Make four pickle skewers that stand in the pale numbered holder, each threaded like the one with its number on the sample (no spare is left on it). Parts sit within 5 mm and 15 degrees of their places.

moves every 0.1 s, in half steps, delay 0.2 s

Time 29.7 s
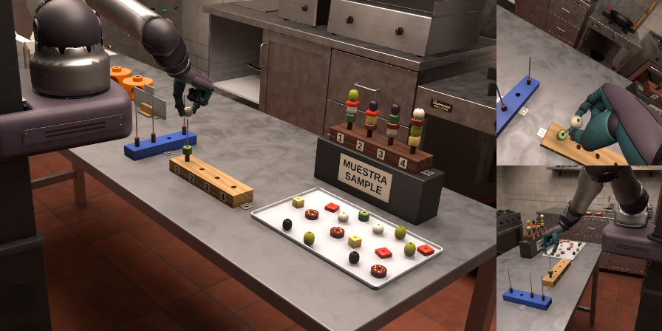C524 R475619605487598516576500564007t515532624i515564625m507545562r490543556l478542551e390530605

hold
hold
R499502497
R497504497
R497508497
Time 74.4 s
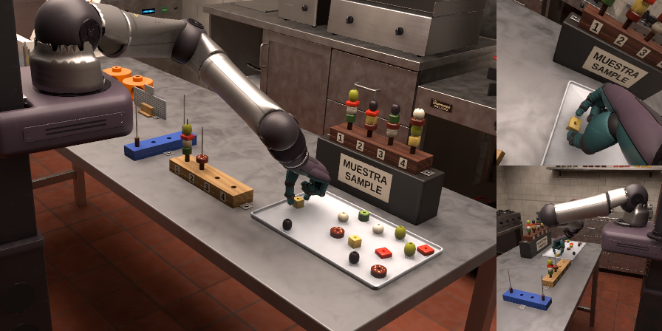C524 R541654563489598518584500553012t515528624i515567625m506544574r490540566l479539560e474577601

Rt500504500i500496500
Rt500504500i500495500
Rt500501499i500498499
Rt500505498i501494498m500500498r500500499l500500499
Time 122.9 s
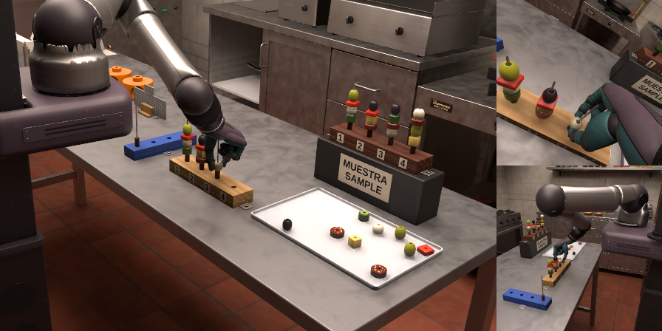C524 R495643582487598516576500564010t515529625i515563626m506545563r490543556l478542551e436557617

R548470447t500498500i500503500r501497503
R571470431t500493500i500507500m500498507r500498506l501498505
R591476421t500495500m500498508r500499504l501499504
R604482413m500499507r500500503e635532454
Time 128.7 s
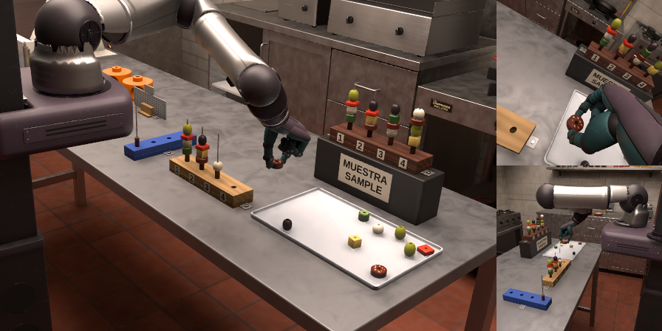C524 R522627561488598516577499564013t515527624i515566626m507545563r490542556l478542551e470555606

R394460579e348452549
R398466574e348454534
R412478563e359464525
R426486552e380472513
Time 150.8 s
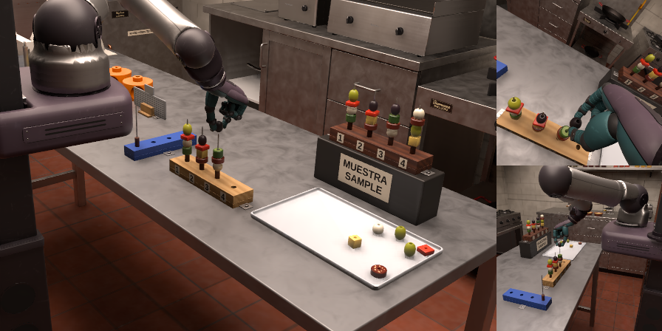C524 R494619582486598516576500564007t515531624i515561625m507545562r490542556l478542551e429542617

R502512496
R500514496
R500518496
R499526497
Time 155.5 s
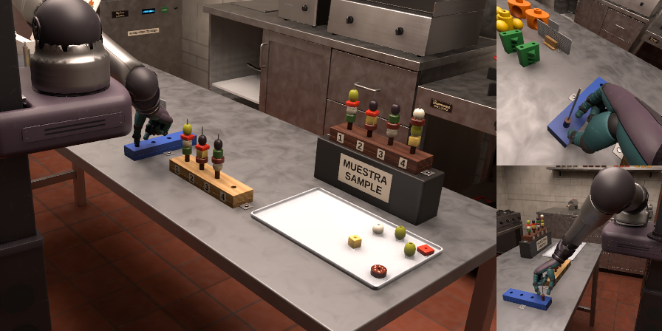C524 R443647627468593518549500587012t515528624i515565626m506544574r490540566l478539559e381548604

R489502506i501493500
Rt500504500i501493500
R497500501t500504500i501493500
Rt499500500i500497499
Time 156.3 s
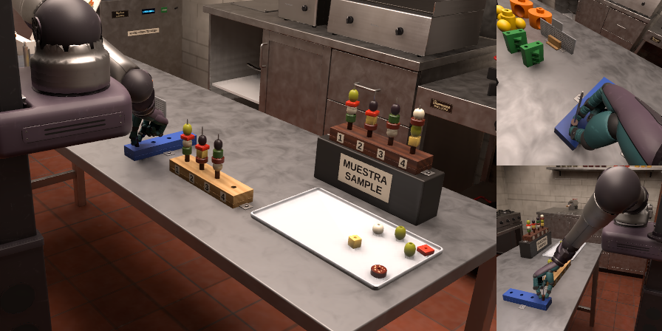C524 R441648629468593518550500587001t515533624i516556626m506544573r490540565l479539559e379547603

R500476496m500500497r500500497l501501497
R500460496m500500497
R502448495m500500497r500500497
R512438488m500500497r500501497l500500498e501454489
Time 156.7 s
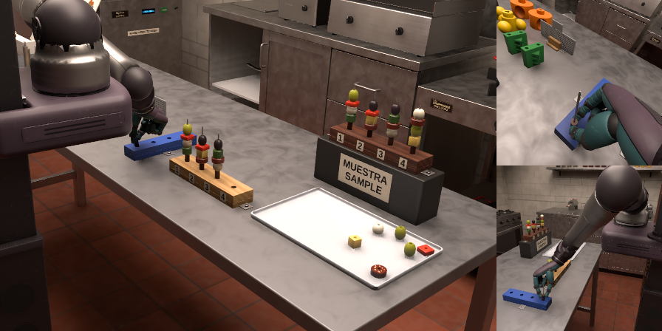C524 R441645628468593518549500587001t515534624i517556626m506544569r490540561l479540555e379544603

R526430477
R545420459502504501500t502508498m500500497r500501497l500500498
R562412442502506501500
R576410429499508502500m500500497r500501498l500501499
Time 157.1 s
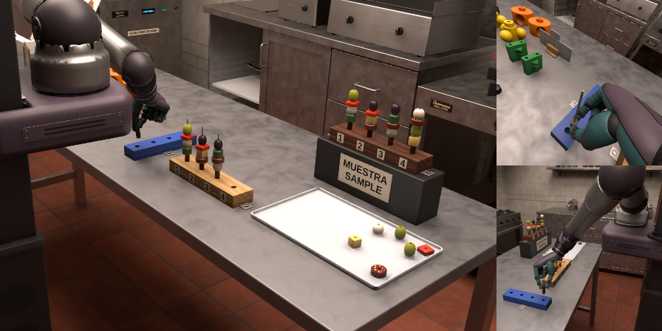C524 R444635625468593519550500587001t515534624i517556626m506544566r490541558l479540553e380537602

R585412420499510502500e572458526
R590420414499514502500e585470530
R594428411500516500500m500501499r499502499l500501499e600478532
R598438406500516500500e617486538
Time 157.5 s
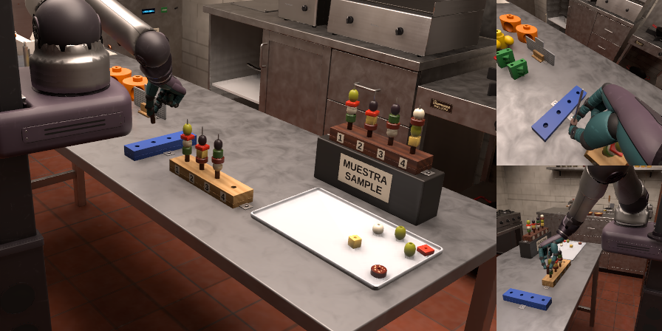C524 R457621614469593520554500584001t516534624i517556626m506544563r490542556l478541552e391530605

R600446403500516500500e632494538
R602456402500516500500e650502533
R603466400501518503500e664508527
R606480399499518502500e673518516
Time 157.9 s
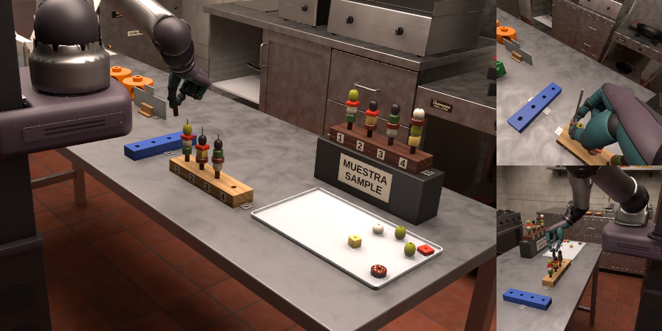C524 R473612599471593523562500579002t516534624i517556626m506545562r490543556l478542551e411528611

R607494397500518500500e679524503
R602514402500516500500e678534491
R595534407500516500500e666544484
R580564420500516500500e650558476
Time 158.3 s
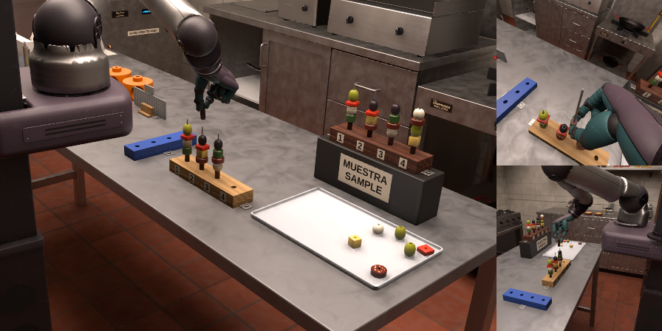C524 R490610584473593526569500572002t516534624i517556626m506545562r490543556l478542551e439531613

R566590433500514500500e628570475
R547610451500512500500e604578475
R532618464e580582479
R519608478501506498500e556576484
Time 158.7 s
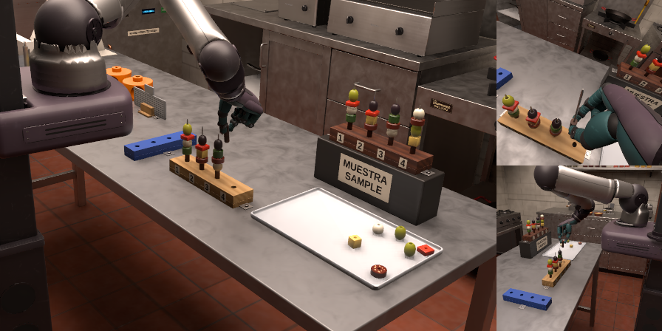C524 R502622573475593528574500567002t516534624i517556626m506545562r490543556l478542551e461541609

R508594486e535566490
R503568493
R500548496
R499526497
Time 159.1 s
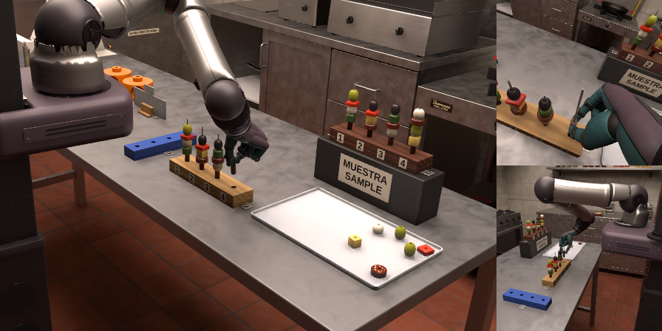C524 R504638570476593529576500565002t516534624i517556626m506545562r490543556l478542551e469553607

hold
hold
hold
hold
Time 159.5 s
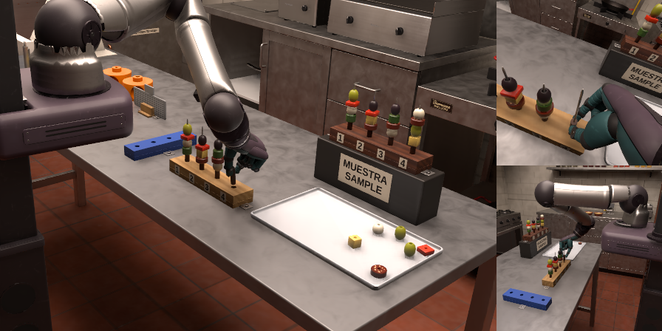C524 R504642570476593529576500565002t516534624i517556626m506545562r490543556l478542551e470555607

R503502497502500505500
R504504495504500511500
R507504494505500513500
R507506494505500513500
R506508496
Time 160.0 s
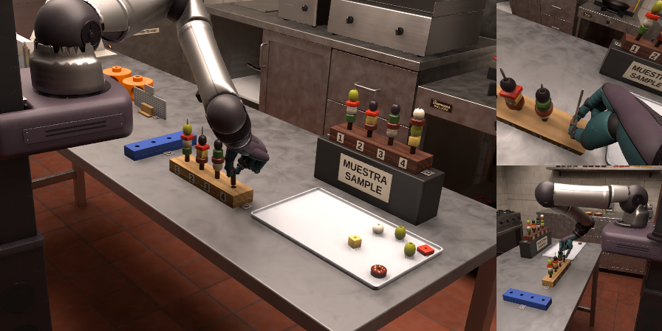C524 R505642570472591530576502565002t516534624i517556626m506545562r490543556l478542551e472555605

R502510496
R499514497
R499516497502502501500
R501520498
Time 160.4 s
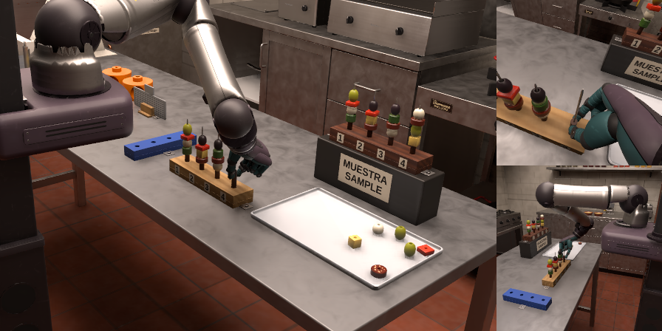C524 R505644570469590531576504565002t516534624i517556626m506545562r490543556l478542551e474556604

R501524498
R499522497500500500500
R499516497
R499508497
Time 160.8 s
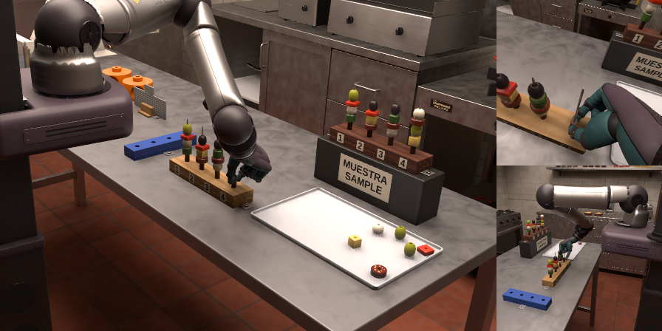C524 R505647570469589532576504564002t516534624i517555626m506545562r490543556l478542551e475558603

hold
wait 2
Rt500507498i500493498
R501496498t500502499i500498499
R507492490t500499500i500501500e503504497
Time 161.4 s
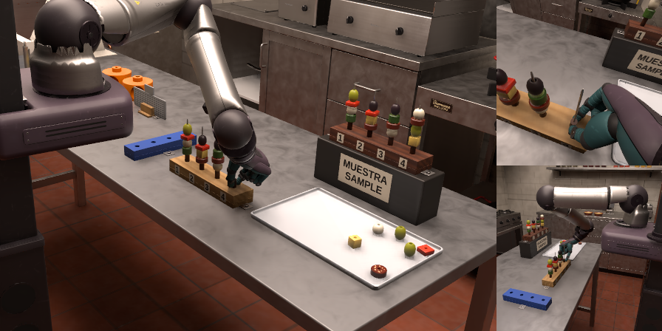C524 R505649570469589532576504564002t516534624i517555626m506545562r490543556l478542551e476559603

R516486479t500497500i500503500e513506491
R534476460t500495500i500505500e533504476
R554468444i499507500m500500502r500499502l500499501e556488460
R580464427499502497500t500493500i499511499m500499507r500498506l501498505e572486443
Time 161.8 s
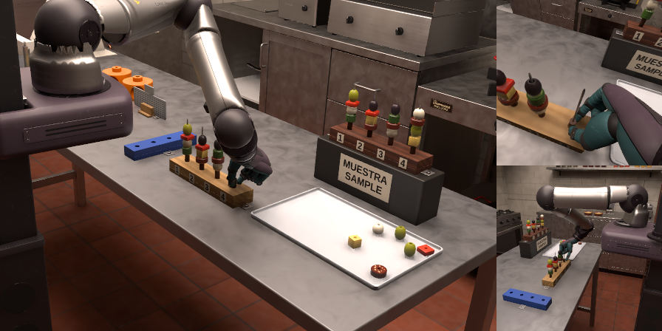C524 R507647568469589532576504564005t516532624i516557626m506545562r490543556l478542551e477559602

R599466413495506496500t499496500m500499505r500498504l500498504e575488437
R610472408491512491500i499505500m500499507r501497504l500500504e569496437
R616478406488516488500m500500505r500499505l501499504e560500442
R618482406487520485500m500500505l501499504e553504443
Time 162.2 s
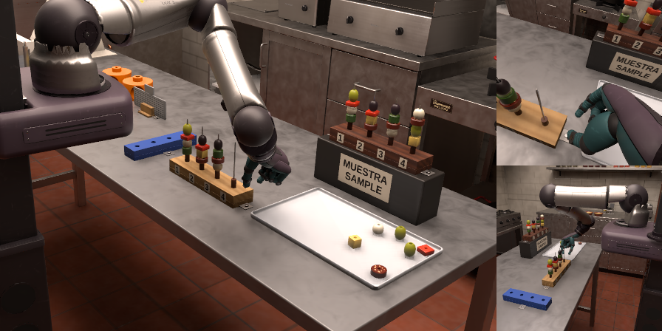C524 R520642557471590531578503563016t515525624i516568625m506544568r490541560l478540555e489557592

R618486406485520484500r500501503
R618490406483522484500m500500502r500500502
R619494407482520485500r500500501
R616502410484520486500
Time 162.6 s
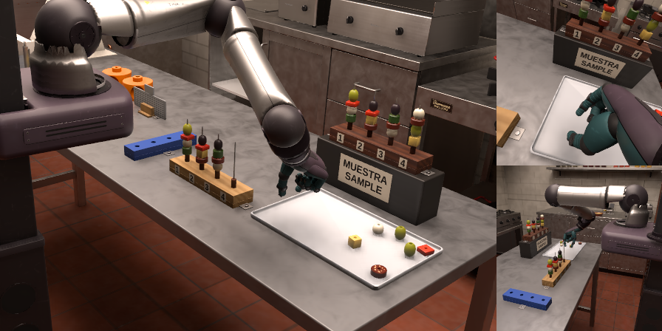C524 R539640542480594527584502555017t515525624i515569626m506544573r490540565l479539559e497558583

R609512416485516489500e536534440
R592526428491512491500
R572536443494508495500
R547538464
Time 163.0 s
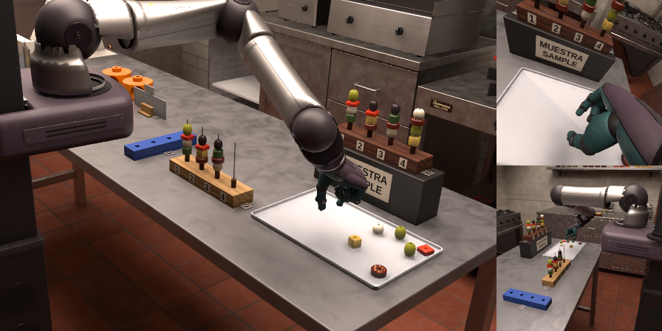C524 R558641528488597521589501546017t515525624i515569626m506544574r490540566l479539559e503561573

R525532479
R510520492
R502510496499500497500
R500504500
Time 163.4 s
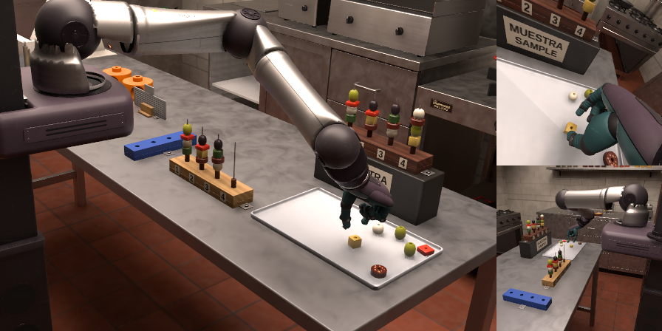C524 R566646522490598519590501544017t515525624i515569626m506544574r490540566l479539559e506565567

hold
hold
hold
hold
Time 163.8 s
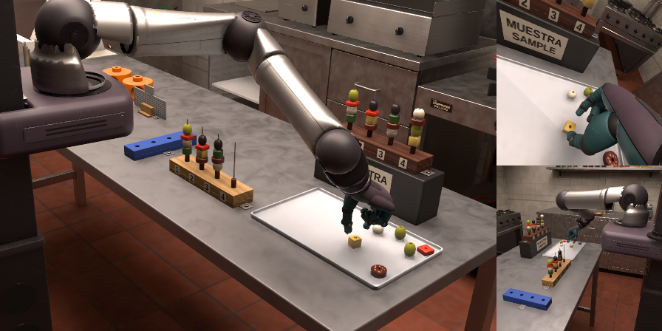C524 R566647522491598519590500544017t515525624i515569626m506544574r490540566l479539559e506565567

hold
hold
R497496501
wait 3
R496508500
R496518500
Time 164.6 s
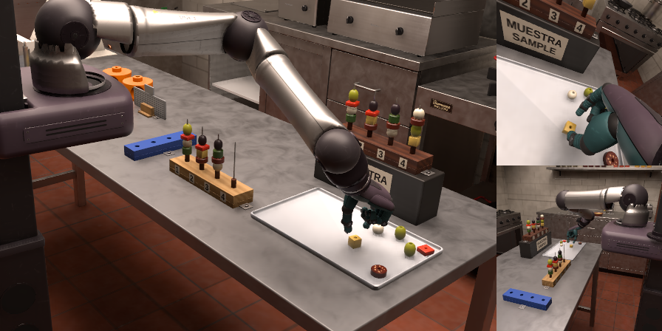C524 R566647522491598519590500544017t515525624i515569626m506544574r490540566l479539559e506565567

R496528500e500522496
R498532499e501524494
R498532499e501522494
R498528499t500504500i500494500e501518494
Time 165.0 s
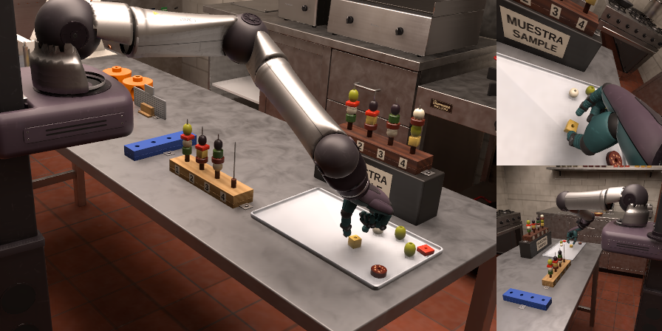C524 R566651522491598519590500544017t515525624i515569626m506544574r490540566l479539559e506567566

R498520499e500512496
R498514499t500504500i500494500e499510497
Rt500504500i501494500
Ri501494500
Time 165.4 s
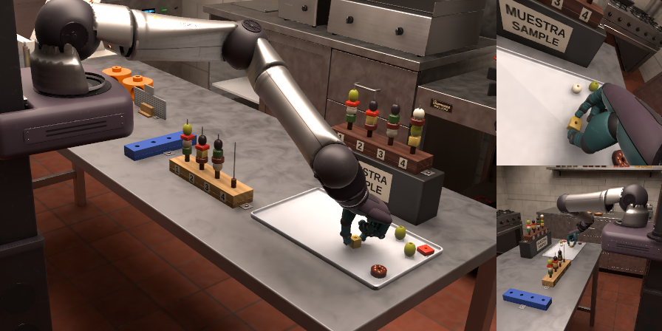C524 R566655522491598519590500544010t515528624i515564626m506544574r490540566l479539559e506570566

Rt500499500i500498499
Rt500503499i500494498m500500499
Rt501509498i501491497m500500497r500500497l501501498
hold
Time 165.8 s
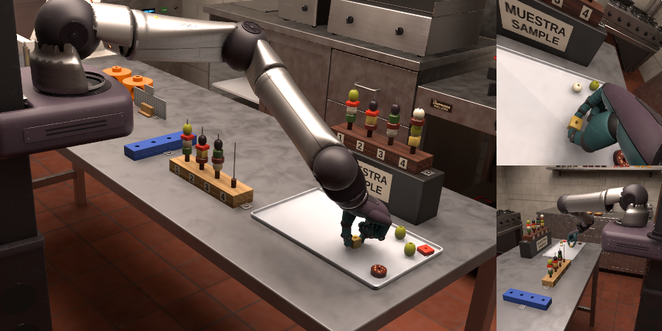C524 R566655522491598519590500544009t515528624i515561626m506544574r490540566l479539559e506570565

R498490499m500500497r500500497l501500497
R497476501i501492498m500500497r500500497l500500498
R494456504m500500497l500500498
R487438509m500500497r500500497l500500498e494464522
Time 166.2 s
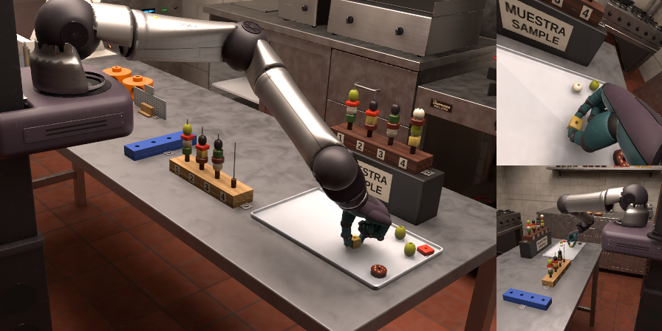C524 R566654522491598519590500544007t515530624i516560626m507544570r490540562l479539556e506569566

R469428523e483462543
R449428538500496500500m500500497r500501497l501501498
R427432554500490500500
R412438567500486500500m500500497r500501498l500501498e453458579
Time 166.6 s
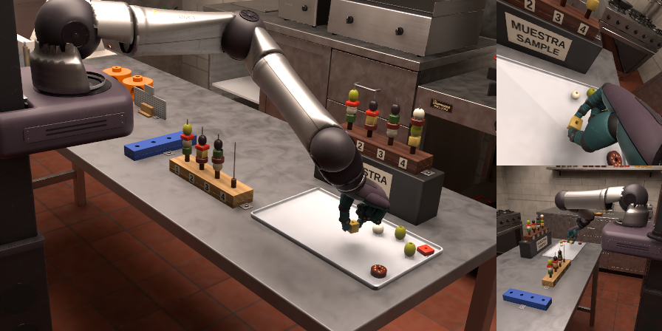C524 R562644525491598519590500544007t515530624i515560626m507544567r490540559l479540554e504563571

R401442576502480501500e446462583
R397446580501478503500m500501497r500501498l500501498
R395448581501476503500
R394448583502474501500e427466579
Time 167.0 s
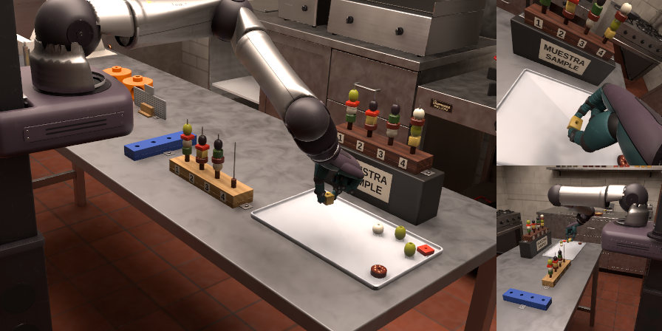C524 R548635536490598518585500552007t515530624i515560626m507544564r490541557l478541552e496557584

R392450582502474501500r499502499e420468578
R392452582500474500500e413470575
R392452582499476502500e406464571
R393456581501476503500e404464566
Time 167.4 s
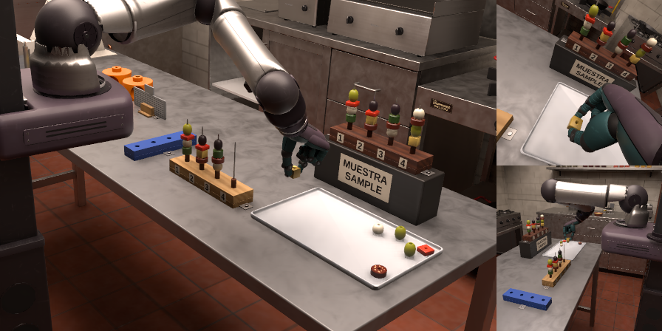C524 R531627550488598516578499563008t515530624i515560626m507545563r490543556l478542551e484551597

R396460578501480503500e397464561
R402466574502484501500e394466555
R414478564e400472545
R429486553502494501500e414478533
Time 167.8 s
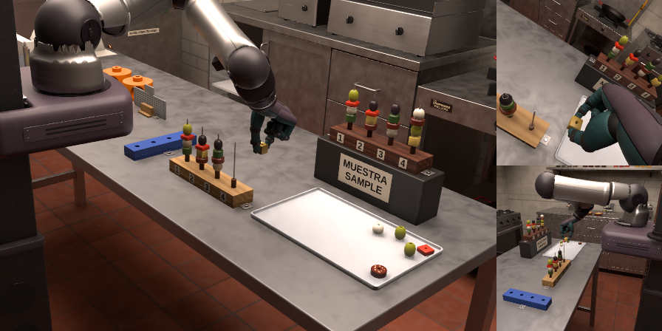C524 R515620563486598514570500571008t515530624i515560626m507545563r490543556l478542551e467546607

R448496536
R465500524
hold
hold
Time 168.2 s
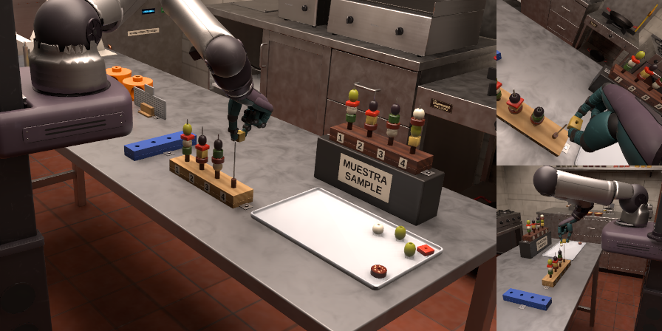C524 R505619570485598514568500573008t515530624i515560626m507545563r490543556l478542551e456543612

hold
R498500499
hold
hold
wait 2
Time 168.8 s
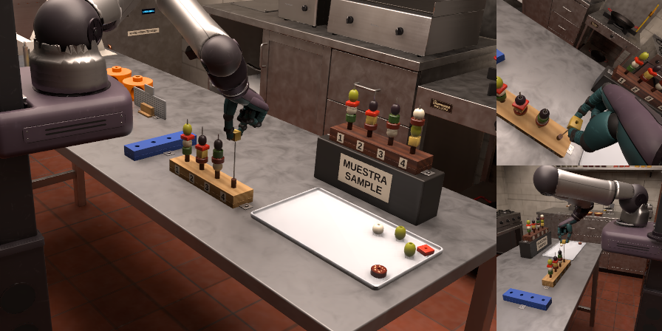C524 R504619571485598515568500573008t515530624i515560626m507545563r490543556l478542551e454542612

R500500496
R501500494
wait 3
R501502498
R503504499
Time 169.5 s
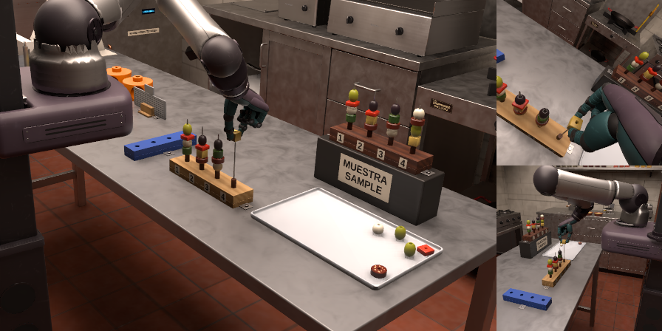C524 R504619571485598515568500573008t515530624i515560626m507545563r490543556l478542551e455542612

R503508499
R503512499
R501516498
R501520498
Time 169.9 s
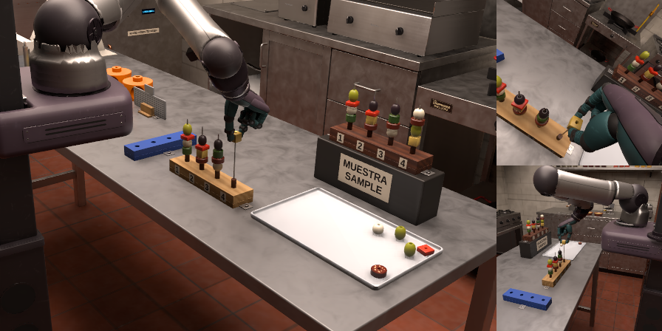C524 R505620571485598514568500573008t515530624i515560626m507545563r490543556l478542551e455543612

R499530497
R499542497e507528503
R499556497e513540500
R499566497e513548501
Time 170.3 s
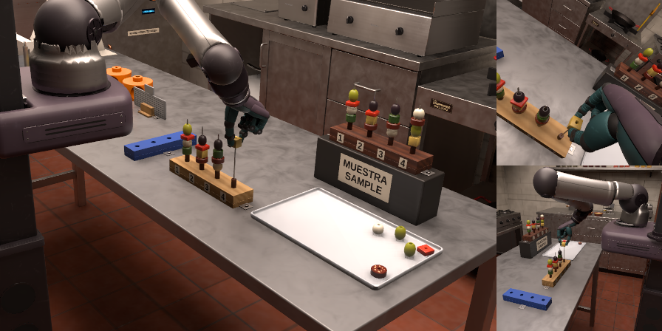C524 R505625571485598515568500573008t515530624i515560626m507545563r490543556l478542551e456545612

R499570497
R499568497
R500560496
R500550496
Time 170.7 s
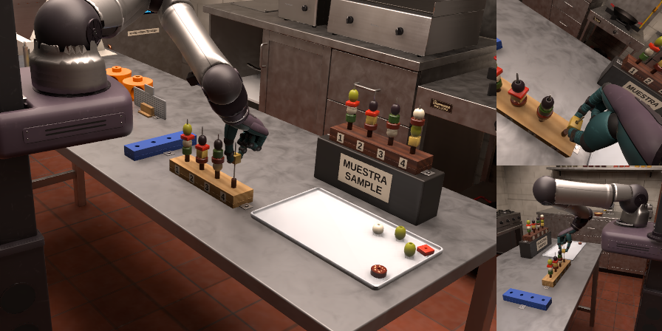C524 R505636571484598515568500573008t515530624i515560626m507545563r490543556l478542551e459553612

R499536497
R499524497
hold
hold
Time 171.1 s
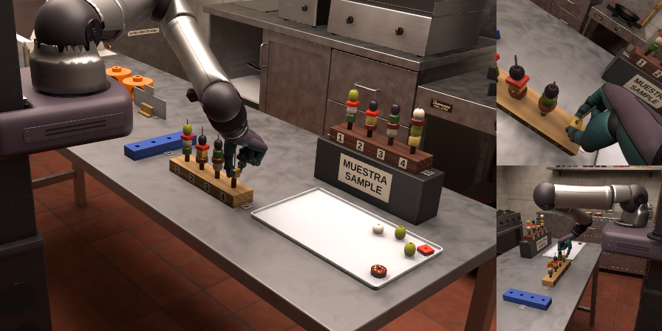C524 R505642571485598515568500573008t515530624i515560626m507545563r490543556l478542551e460556611

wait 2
Rt500505499i500496499
Rt499500500i500499500
Rt500498500i500502500
Rt500496500i499504500
Rt500493500i499510500m500500502r500499502l500499501
R499498497m500497504r500498506l501497503
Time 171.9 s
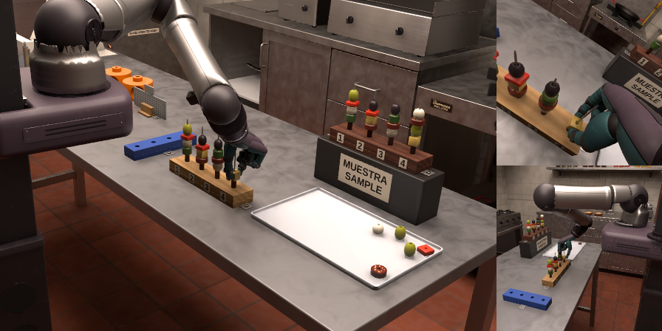C524 R505643571485598515568500573010t515528625i515562626m507545563r490543556l478542551e461557611

Rt500499500i500505499m500500505r500499504l501498505
Ri500500499m500498505r500497504l500499503
Rm499500506r500499505l500500502
Rm499500505l500500502
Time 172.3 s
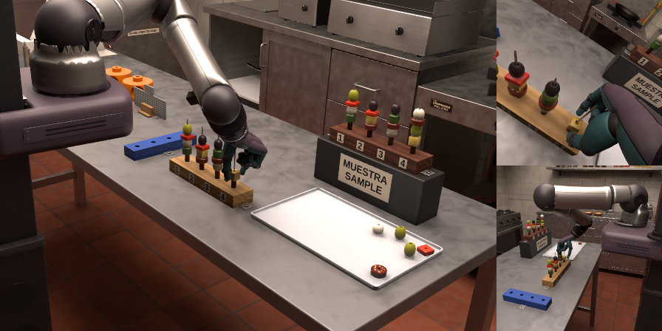C524 R505643571485598515568500573019t515523625i515570625m507544567r490541560l479539555e461557611

Rr500501504
Rm500500502l500500502
R502496495m500500502
R510492487l501500502
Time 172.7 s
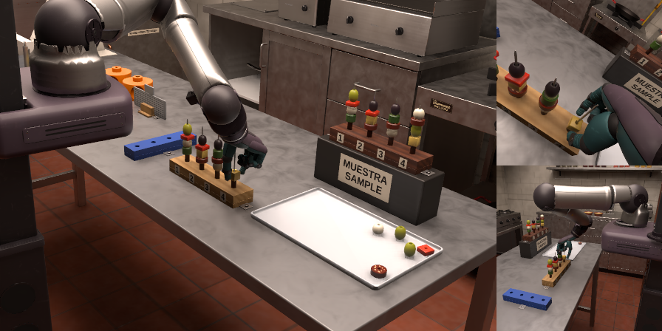C524 R505643571485598515568500573017t515524625i515570625m506543572r490540565l478539557e461557611

R527482475
R549472461e548506478
R576468449500504500500l500500501e566506466
R603472439500508500500e583506454
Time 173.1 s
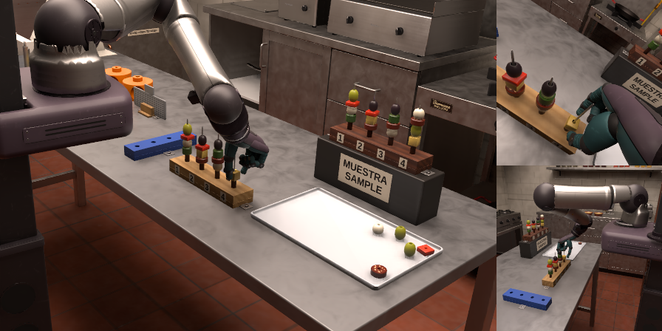C524 R507641569485598514568500573017t515524625i515570625m506543574r490540566l479539559e464557609

R620478436500518500500e585502449
R628484436500530500500e581500449
R629490438500540500500
R629492440498546499500
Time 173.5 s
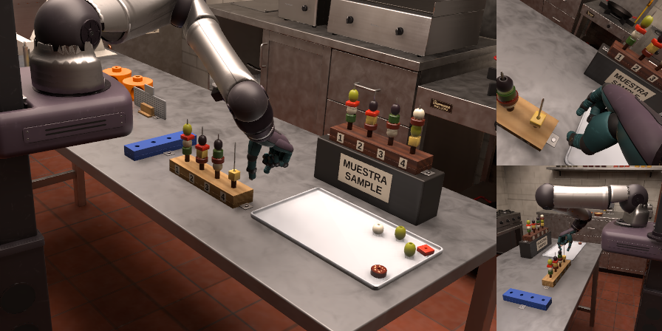C524 R523637560485598515572500569017t515524625i515570625m506543574r490540566l479539560e477557602

R627496439499548497500e554496454
R626496441499550497500e549496454
R626500441499552497500e545504459
R628500442501552498500e544504456
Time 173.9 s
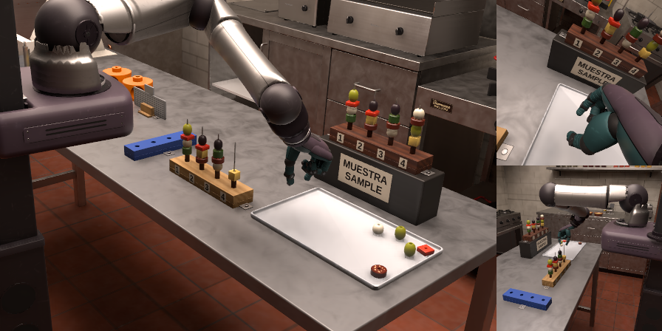C524 R544637551489598518587501550017t515524625i515570625m506543574r490540566l479539560e487556594

R628504442499552497500e542508456
R628508442499552497500e543508454
R627514444499546497500e541518448
R623520447499540497500e545522439
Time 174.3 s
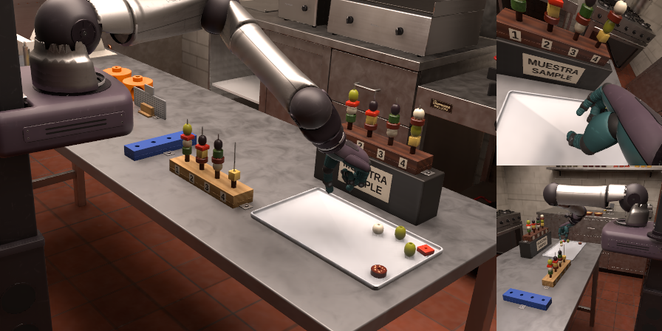C524 R565637542494598521597501524017t515524625i515570625m506543574r490540566l479539560e494557586

R610528451501530498500e541532440
R591534460501520498500
R566538471
R541534483
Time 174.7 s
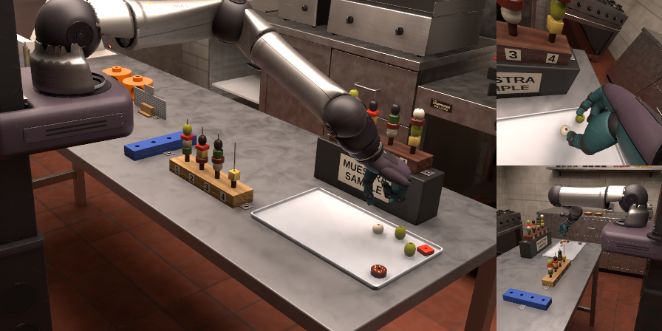C524 R584640533499598521600501504017t515524625i515570625m506543574r490540566l479539560e501561576

R519526491
R506516496
hold
hold
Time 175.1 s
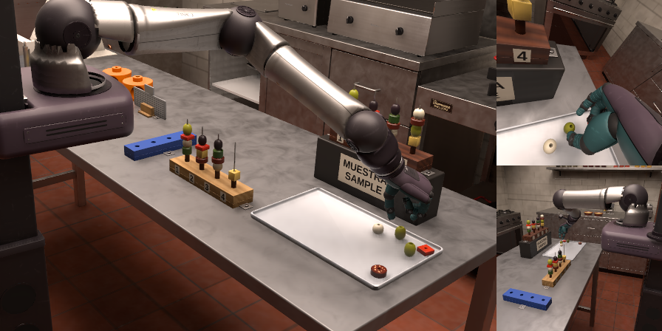C524 R591646530500598521600500501017t515524625i515570625m506543574r490540566l479539560e504564572

hold
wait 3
R497496501
hold
hold
